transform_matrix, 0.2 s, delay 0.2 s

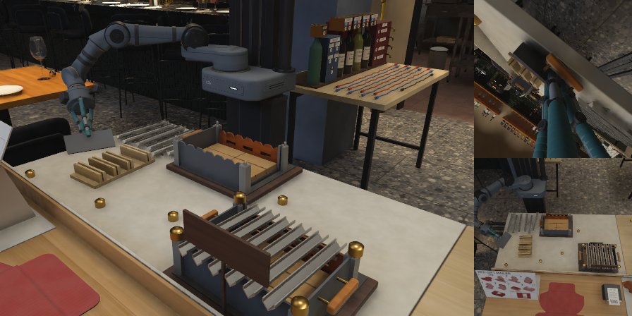R 585 -193 34, 32 78 -53, -19 -50 -85, 9. Base. Camera 1200 1071 544, -67 -61 -41, -67 74 0
matrix: 0.929 -0.194 0.317 0.585 -0.371 -0.496 0.785 -0.193 0.005 -0.846 -0.533 0.034; gripper: 0.009
base: 0.000 0.000 0.000

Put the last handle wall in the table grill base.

matrix: 0.928 -0.193 0.318 0.585 -0.372 -0.501 0.782 -0.193 0.008 -0.844 -0.537 0.060; gripper: 0.000
